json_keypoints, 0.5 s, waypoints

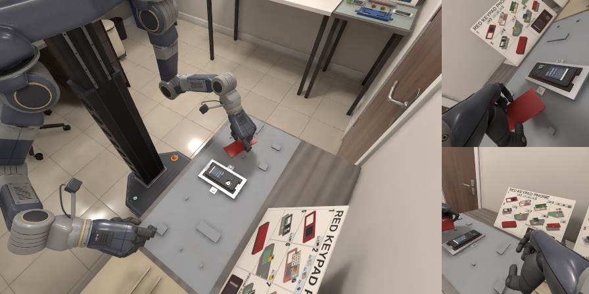R 419 -266 137, 6 53 -85, 95 22 21, 16, tips 17 25 106, 17 69 108, 6 43 74, -10 40 66, -21 39 60. L 453 155 49, 10 0 -100, -92 39 -9, 30, tips 16 -16 107, 16 -79 109, 6 -44 65, -9 -41 58, -21 -40 52. Base. Camera 685 -276 736, -34 45 -82, 81 58 -2
{"right": {"points": [411.7, -329.8, 238.8, 402.5, -270.2, 133.5, 436.5, -262.5, 140.9], "thumb": [16.9, 25.3, 106.3], "index": [17.0, 68.6, 107.9], "middle": [6.5, 43.3, 73.7], "ring": [-9.6, 40.2, 65.7], "little": [-21.5, 39.3, 59.5]}, "left": {"points": [441.5, 155.0, 168.8, 430.5, 164.4, 47.1, 476.2, 145.1, 51.7], "thumb": [16.4, -16.5, 107.5], "index": [15.7, -78.9, 108.5], "middle": [6.1, -43.8, 64.5], "ring": [-9.4, -41.0, 57.5], "little": [-21.0, -40.3, 52.3]}, "base": [0.0, 0.0, 0.000]}

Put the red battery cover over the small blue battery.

{"right": {"points": [411.6, -329.8, 238.8, 402.2, -270.2, 133.5, 436.5, -262.4, 141.0], "thumb": [17.0, 25.3, 106.3], "index": [16.8, 68.7, 107.9], "middle": [6.5, 43.2, 73.5], "ring": [-9.7, 40.2, 65.7], "little": [-21.4, 39.4, 59.4]}, "left": {"points": [450.5, 108.9, 178.5, 445.8, 119.2, 57.8, 471.4, 95.0, 59.8], "thumb": [15.8, -22.8, 105.7], "index": [16.7, -71.3, 106.6], "middle": [6.1, -44.8, 62.5], "ring": [-10.4, -42.0, 56.5], "little": [-21.4, -42.0, 50.4]}, "base": [-0.1, -0.1, 0.000]}
